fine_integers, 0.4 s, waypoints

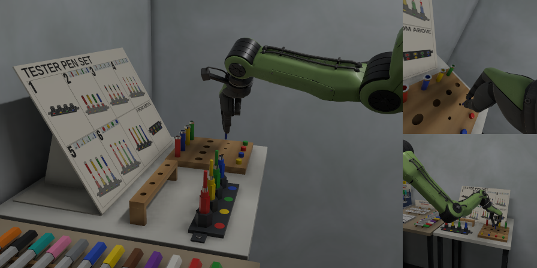R 507 -509 932, 2 -5 -100, 38 -92 5, 0, tips 15 38 125, 16 55 126, 6 45 64, -10 42 58. Camera 269 366 1208, 31 -90 -31, -94 -34 3
50651,-50878,93249,30289,5998,173,0,1485,3777,12468,1610,5453,12611,638,4464,6417,-982,4173,5797

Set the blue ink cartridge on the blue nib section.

47044,-35425,98568,28527,11953,205,0,1656,4702,12180,1717,4500,12293,638,4463,6395,-977,4097,5867
